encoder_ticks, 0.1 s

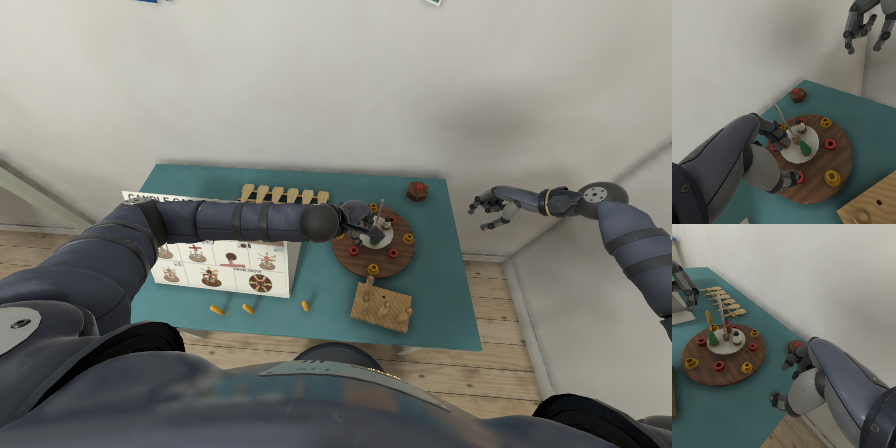R joints 28 56 -33 84 98 -58 -22, 532 -306 205, -17 37 -91, 86 51 5, 21, tips 15 22 124, 15 72 125, 6 43 74, -10 40 66, -22 39 60. L joints 51 32 -84 117 18 -66 80, 451 -10 190, 1 -24 -97, -97 25 -7, 37, tips 15 -18 125, 24 -71 126, 6 -70 126, -10 -40 66, -21 -39 60. Torso joints 816. Base. Camera 118 10 753, 52 8 -85, 15 -99 0
2371,2686,1677,3007,3158,1391,1796,21,15,22,124,15,72,125,6,43,74,-10,40,66,-22,39,60,2631,2414,1088,3377,2251,1300,2959,37,15,-18,125,24,-71,126,6,-70,126,-10,-40,66,-21,-39,60,816,0,0,2048

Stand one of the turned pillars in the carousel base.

2354,2711,1686,2980,3203,1384,1741,21,15,22,124,15,72,125,6,44,74,-10,41,66,-21,39,60,2665,2409,1058,3418,2283,1297,2892,28,15,-26,123,23,-65,124,6,-64,124,-10,-40,65,-21,-39,59,816,0,0,2048
